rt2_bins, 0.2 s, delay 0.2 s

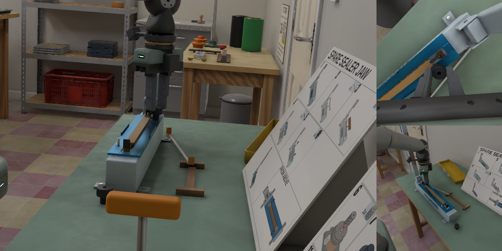R 476 154 103, 0 0 -100, 57 82 0, 25. Base. Camera 624 -1091 360, -6 97 -23, 99 8 7

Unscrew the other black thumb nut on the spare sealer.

0 128 128 128 128 128 136 255 128 128 128
